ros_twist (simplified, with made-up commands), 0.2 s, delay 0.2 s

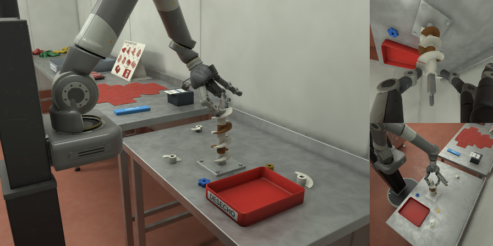R 587 35 240, 29 -49 -82, 89 45 5, 44, tips 0 -35 176, 30 123 158, 0 32 178, -30 122 159. Camera -141 -956 610, 47 82 -33, 86 -50 -1

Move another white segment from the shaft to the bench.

twist: {linear: {x: 0.000, y: 0.000, z: 0.000}, angular: {x: 0.00, y: 0.00, z: 0.00}}
gripper: {position: 0.023}
thumb: {thumb_x: 0.000, thumb_y: 0.061, thumb_z: 0.000}
index: {index_x: 0.000, index_y: 0.000, index_z: 0.000}
middle: {middle_x: 0.000, middle_y: -0.068, middle_z: 0.000}
ring: {ring_x: 0.000, ring_y: 0.000, ring_z: 0.000}
